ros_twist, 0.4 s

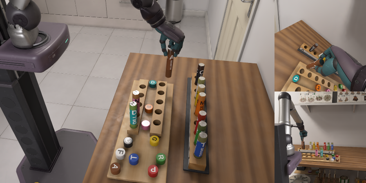R 600 43 196, 0 0 -100, 100 0 0, 12, tips 15 26 124, 16 62 126, 7 45 63, -10 43 56, -22 42 51. Base. Camera 613 -753 685, -14 74 -65, 98 18 -1

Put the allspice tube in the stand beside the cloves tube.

twist: {linear: {x: 0.191, y: 0.114, z: -0.040}, angular: {x: 0.00, y: -0.01, z: -0.02}}
gripper: {position: 0.000}
thumb: {thumb_x: 0.000, thumb_y: 0.000, thumb_z: 0.000}
index: {index_x: 0.000, index_y: 0.000, index_z: 0.000}
middle: {middle_x: 0.000, middle_y: 0.000, middle_z: 0.000}
ring: {ring_x: 0.000, ring_y: 0.000, ring_z: 0.000}
little: {little_x: 0.000, little_y: 0.000, little_z: 0.000}
cmd_vel: {linear: {x: 0.000, y: 0.000}, angular: {z: 0.000}}
